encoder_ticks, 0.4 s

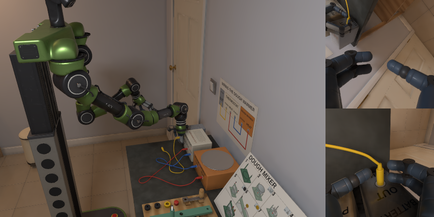R joints -28 40 46 -13 -92 -65, 618 97 893, -2 43 -90, -5 90 43, 24, tips 0 -21 130, 12 20 131, -12 19 131. L joints 11 -9 130 -14 -106 -63, 471 273 1006, 59 -26 -76, -41 72 -56, 23, tips 0 20 129, 12 -20 131, -12 -20 130. Torso joints 710. Base. Camera 239 -1242 1808, 18 87 -45, 98 -21 -1
1729,2499,2576,1895,1003,1312,24,0,-21,130,12,20,131,-12,19,131,2178,1942,3526,1894,845,1328,23,0,20,129,12,-20,131,-12,-20,130,710,0,0,2048

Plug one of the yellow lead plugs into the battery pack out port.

1726,2452,2697,1874,937,1296,23,0,-20,130,12,20,131,-12,19,130,2178,1942,3526,1894,845,1328,23,0,21,129,12,-20,130,-12,-20,130,710,0,0,2048
